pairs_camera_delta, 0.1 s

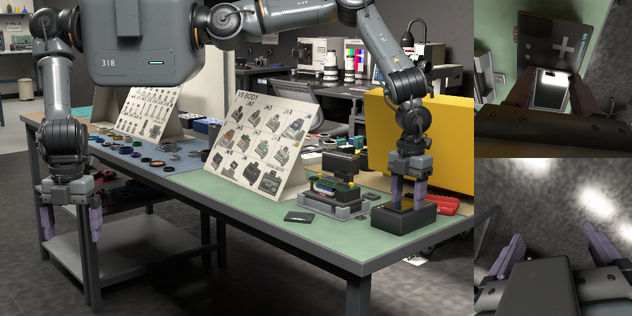R -344 159 1132, 2 97 26, -99 -2 15, 94. L 420 107 1326, 2 97 26, 61 19 -77, 53. Base. Camera 1393, -2 -97 -26

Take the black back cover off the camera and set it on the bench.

R: position x=+0 y=+0 z=+0 | L: position x=+0 y=+2 z=+0 rotation rx=+0.0 ry=+0.0 rz=+0.1 grip=+15 | base forward=+0 left=+0 turn_left=+0.0
